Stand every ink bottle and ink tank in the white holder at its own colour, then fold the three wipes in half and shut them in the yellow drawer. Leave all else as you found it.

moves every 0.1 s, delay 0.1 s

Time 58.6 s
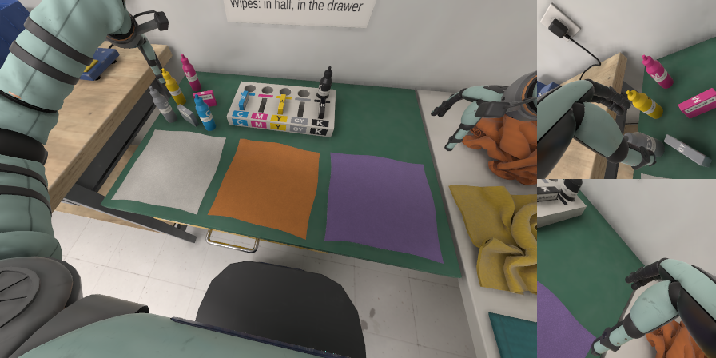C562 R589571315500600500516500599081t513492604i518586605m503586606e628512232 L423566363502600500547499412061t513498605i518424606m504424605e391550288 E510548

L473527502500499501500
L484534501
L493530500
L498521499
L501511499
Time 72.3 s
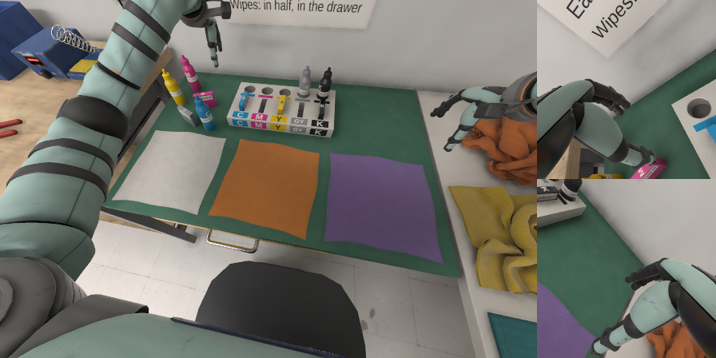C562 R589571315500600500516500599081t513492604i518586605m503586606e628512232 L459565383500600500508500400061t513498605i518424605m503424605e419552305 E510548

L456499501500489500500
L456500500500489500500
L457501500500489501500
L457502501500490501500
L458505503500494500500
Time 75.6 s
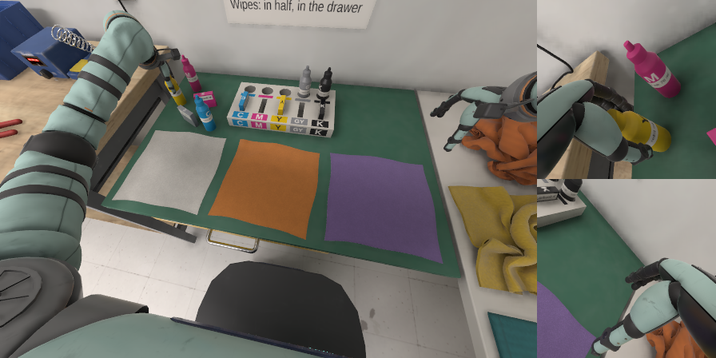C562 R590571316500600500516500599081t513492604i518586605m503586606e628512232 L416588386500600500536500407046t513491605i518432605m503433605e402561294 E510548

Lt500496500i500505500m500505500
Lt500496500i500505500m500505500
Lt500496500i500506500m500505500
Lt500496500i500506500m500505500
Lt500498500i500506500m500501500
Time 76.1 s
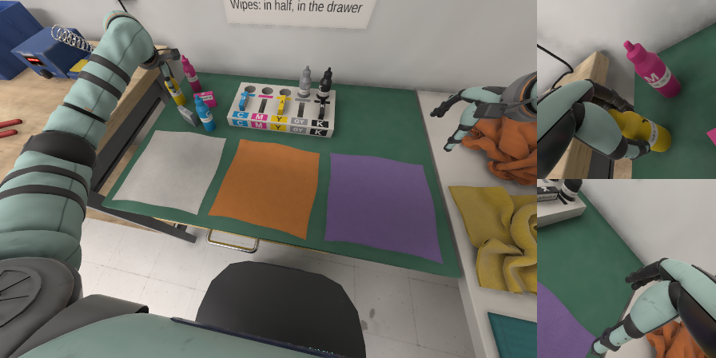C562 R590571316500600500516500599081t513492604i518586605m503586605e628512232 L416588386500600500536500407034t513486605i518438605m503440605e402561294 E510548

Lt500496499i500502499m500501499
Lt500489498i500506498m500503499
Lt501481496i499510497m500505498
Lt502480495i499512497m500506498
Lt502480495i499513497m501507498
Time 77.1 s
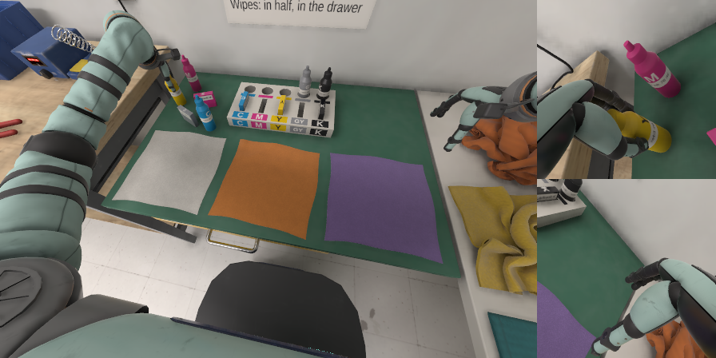C562 R590571315500600500516500599081t513492604i518586605m503586606e628512232 L416588386500600500536500407028t513483604i518442605m504443605e402561294 E510548

L500488499
L501477498
L505467497500502500500
L511463496500505500500
L521467495501509500500
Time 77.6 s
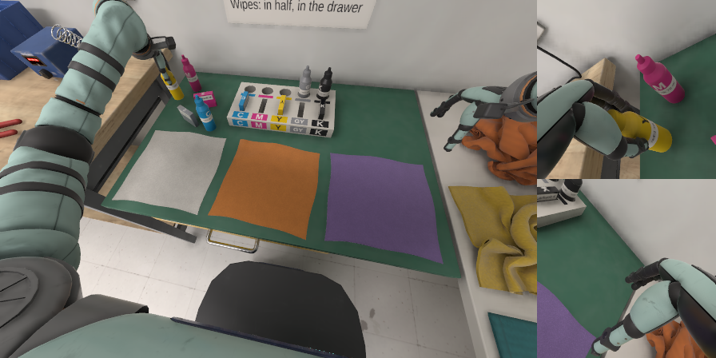C562 R590571315500600500516500599081t513492604i518586605m503586606e628512232 L417580385500600500535500406028t513484604i518443605m504443605e402557295 E510548

L531475495501512500500
L536485496500513500500
L540493497500512500500
L541496499500511500500
L541496500500510500500
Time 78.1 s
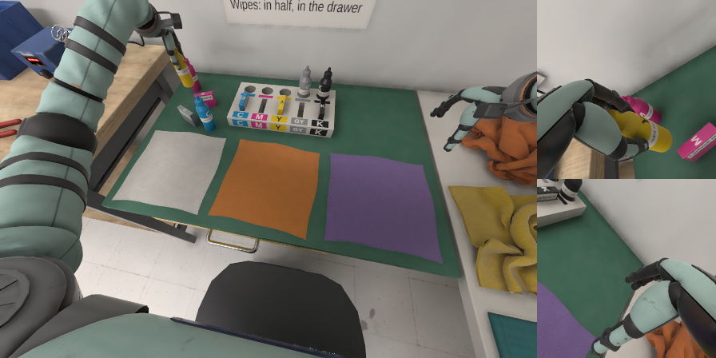C562 R590571316500600500516500599081t513492604i518586605m503586606e628512232 L434569384500600501515501401028t513484604i518443605m504443605e407555299 E510548

L541497501500509499500
L541497501500509499500
L541497500501509500500
L540498499501509500500
L540499497500508500500
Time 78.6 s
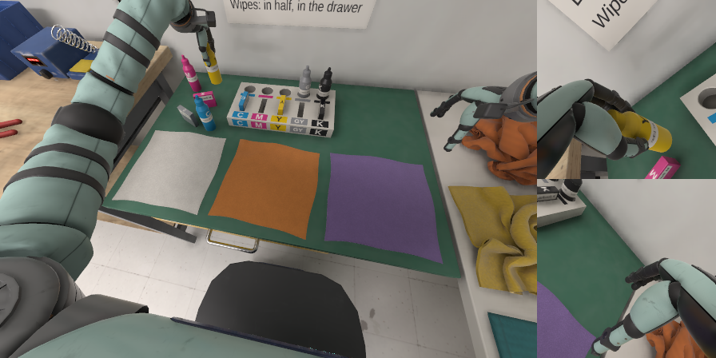C562 R589571315500600500516500599081t513492604i518586605m503586605e628512232 L457569385500600501496501400028t513484604i518443605m504443605e418554304 E510548

L540499496500508499500
L540500496500508499500
L540500495500508500500t503480495
L540502495500508500500
L540503495500507499500
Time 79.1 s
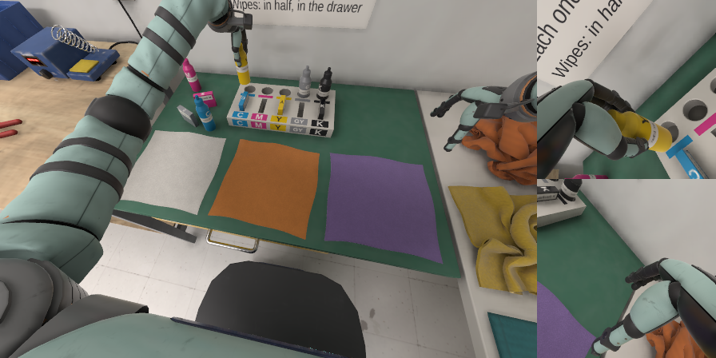C562 R589571315500600500516500599081t513492604i518586605m503586606e628512232 L480569384500600501481501402028t513484604i518443605m504443605e431554308 E510548

L539504495500506499500
L539505496501505500500
L538509497
L535511497
L525511498
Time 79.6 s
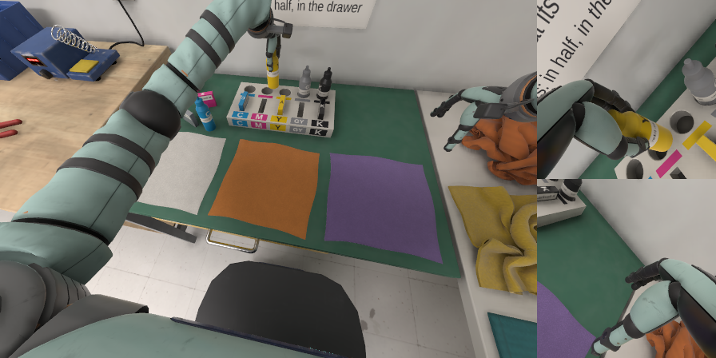C562 R589571315500600500516500599081t513492604i518586605m503586606e628512232 L502573383500600501471501404028t514484604i518443605m504443605e447553309 E510548

L515508499
L506504499
hold
hold
hold
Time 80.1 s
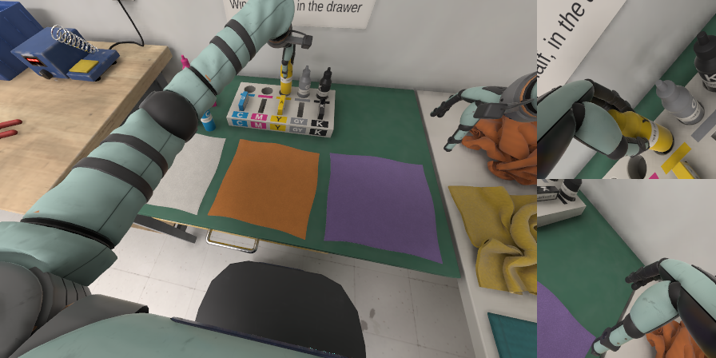C562 R589571315500600500516500599081t513492604i518586605m503586606e628512232 L510578383500600501471501404028t514484604i518443605m504443605e453553308 E510548

hold
hold
L497498498
hold
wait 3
L499500498500500502500
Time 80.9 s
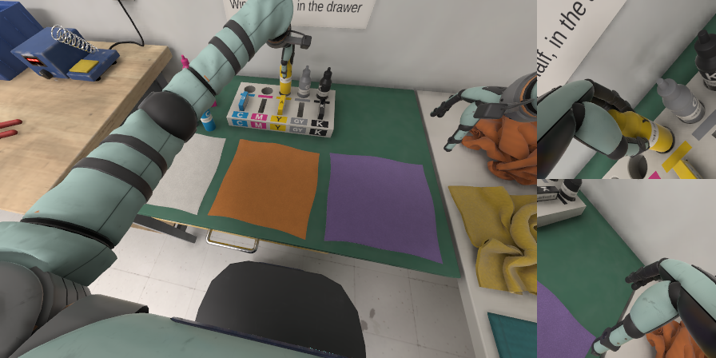C562 R589571315500600500516500599081t513492604i518586605m503586606e628512232 L510578383500600501471501404028t514484604i518443605m504443605e453553308 E510548

L499502498
L499503499
L499503499
L499503498
L499504498
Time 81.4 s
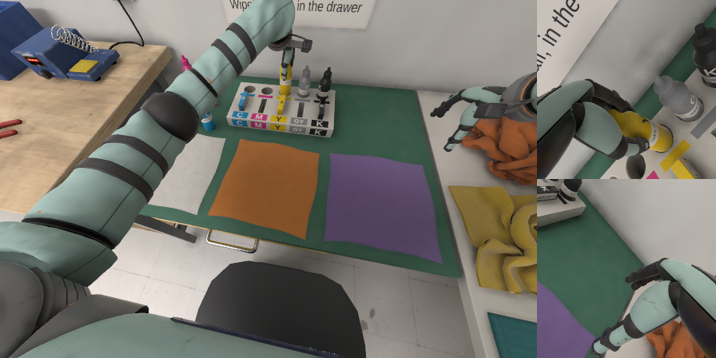C562 R589571315500600500516500599081t513492604i518586605m503586606e628512232 L510580383498600501471501404028t514484604i518443605m504443605e454554308 E510548

L499503498
L499503498
L499503498
L498503498
L498503498
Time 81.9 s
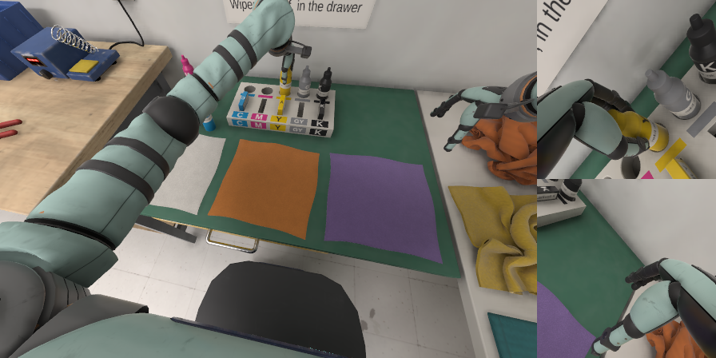C562 R589571315500600500516500599081t513492604i518586605m503586606e628512232 L510583383499600501471501404028t514484604i518443605m504443605e453556308 E510548

L499503499
L499503499
L499503498
L498504498
L498502498t501480495
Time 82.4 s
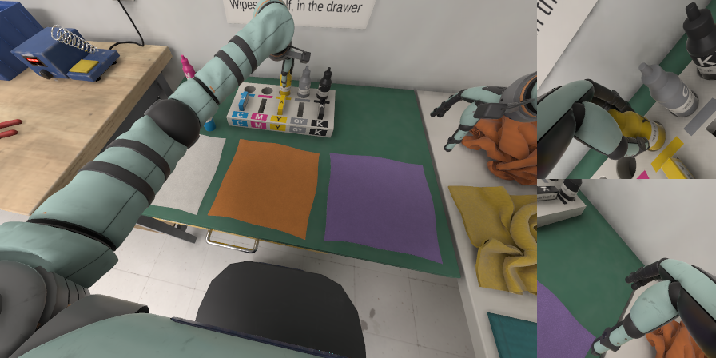C562 R589571315500600500516500599081t513492604i518586605m503586606e628512232 L510585383498600501471501404028t514484604i518443605m504443605e453557307 E510548

L499500498
Le501496501
hold
hold
hold
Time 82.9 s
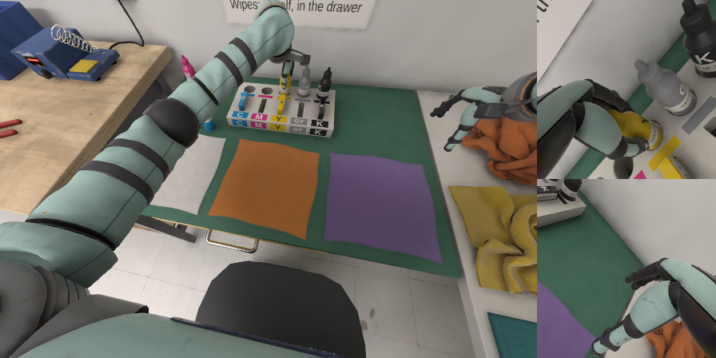C562 R589571315500600500516500599081t513492604i518586605m503586606e628512232 L510587383498600501471501404028t513483604i518443605m504443605e453557308 E510548

Lt501490499i499506499m500504499
Lt500499500i500500501m500501500
Lt500501500i500499500m500499500
Lt500501500i500499500m500498500
Lt500502499i500498499
Lt500503500i500498500m500498500
Lt500508500i500490500m500489500
Lt500512500i500485500m500483499
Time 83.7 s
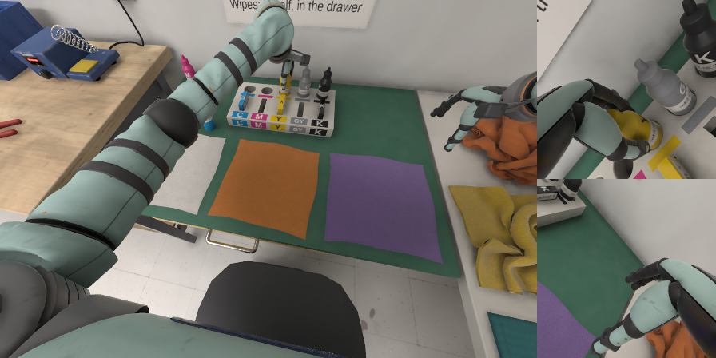C562 R589571315500600500516500599081t513492604i518586605m503586606e628512232 L510587383498600501471501404035t513487604i518439606m504439606e453557307 E510548

Lt500511500i499486499
Lt500506500
Li499497500m500497500
Li500499500
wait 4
L498492499
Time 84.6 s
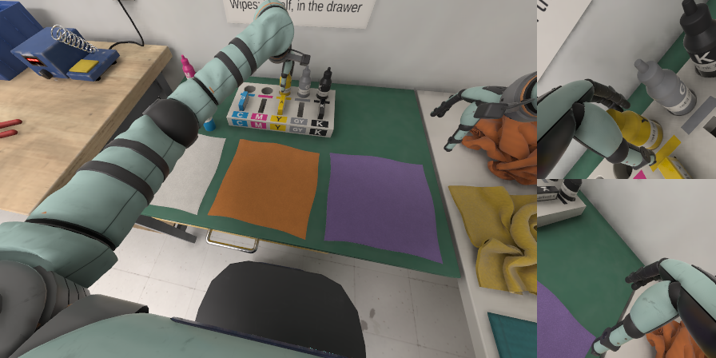C562 R589571315500600500516500599081t513492604i518586605m503586606e628512232 L510587383498600501471501404062t513498605i518424605m504423605e453557307 E510548

L498481499
L496470498
L492462497
L483464497
L471473500500499500500
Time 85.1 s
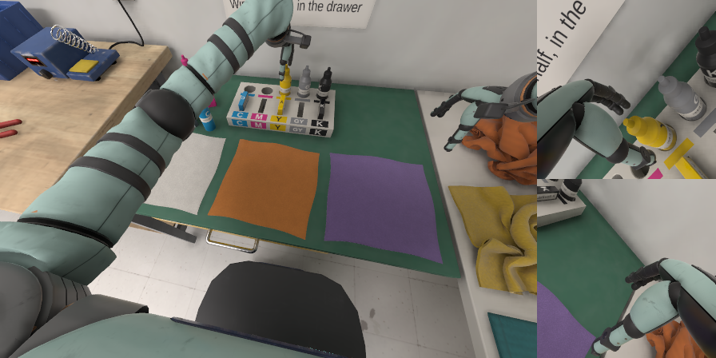C562 R589571315500600500516500599081t513492604i518586605m503586606e628512232 L509575383499600501471501404062t513498605i518424605m504423605e452552309 E510548

L462483503499496499500
L457490506499493497500
L456494507499490497500
L456496507499488497500
L456496507499487496500
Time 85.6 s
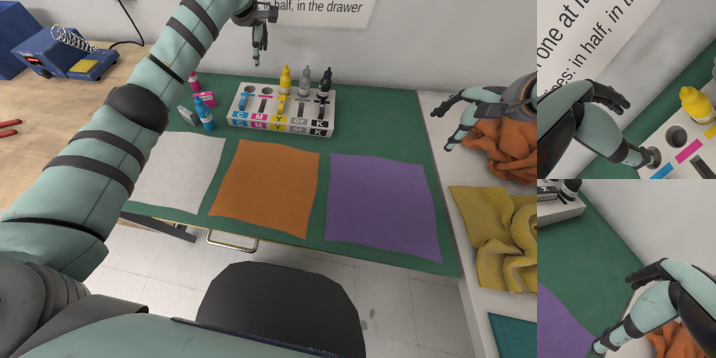C562 R589571315500600500516500599081t513492604i518586605m503586606e628512232 L489567385502600500481501402062t513498605i518424605m504423605e439551309 E510548

L456497507499487496500
L455498507499486496500
L455498507500486496500
L457498508501486497500
L460498510501485497500
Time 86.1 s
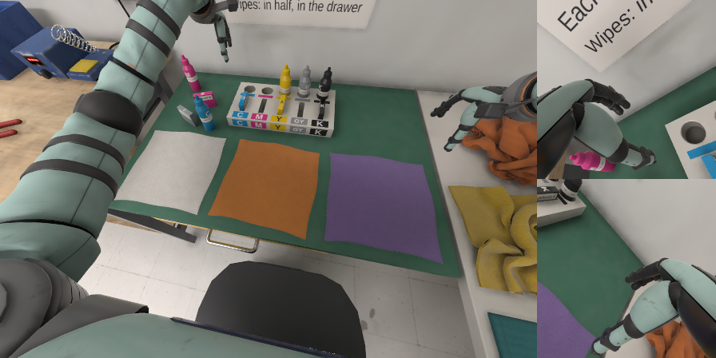C562 R589571315500600500516500599081t513492604i518586605m503586606e628512232 L467566389509600500504500400062t513498605i518424605m504423605e426552307 E510548

L462499512501484496500
L464499513501484496500
L465499514501485497500
L464500516502485497500
L463504515502487497500
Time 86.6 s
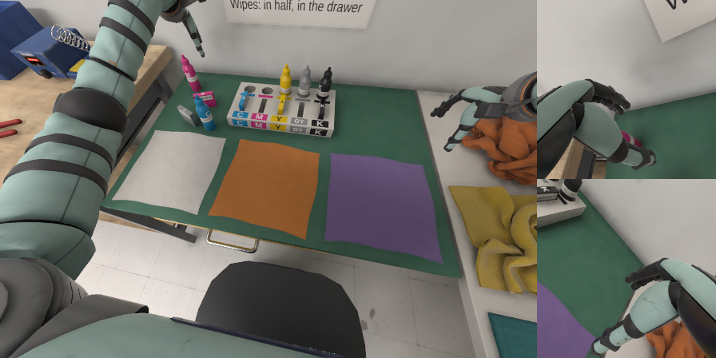C562 R589571315500600500516500599081t513492604i518586605m503586606e628512232 L444566397516598506536500407062t513498605i518424605m504423605e422549306 E510548

L464509513501492498500
L470518509501496500500
L480531504
L489533501
L496524499
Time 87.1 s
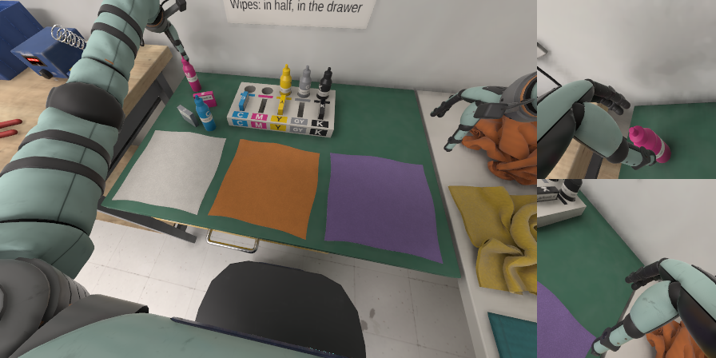C562 R589571315500600500516500599081t513492604i518586605m503586606e628512232 L427575404518598510548500412062t513498605i518424605m504423605e422548306 E510548

L500513498
L501504498
hold
hold
hold
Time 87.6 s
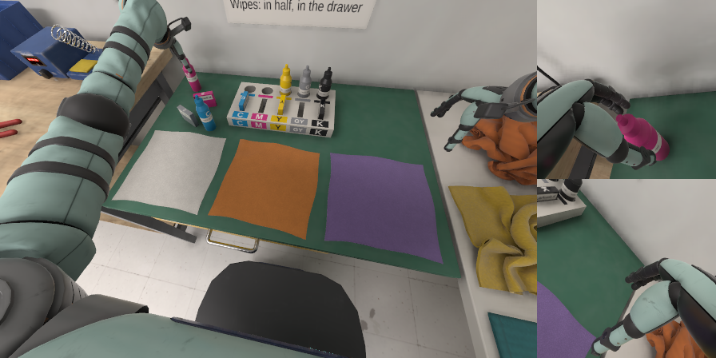C562 R589571315500600500516500599081t513492604i518586605m503586606e628512232 L426583405518598510548500412062t513498605i518424605m504423605e422551306 E510548

hold
L501499497
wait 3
L500501497
L500504497
L500506497
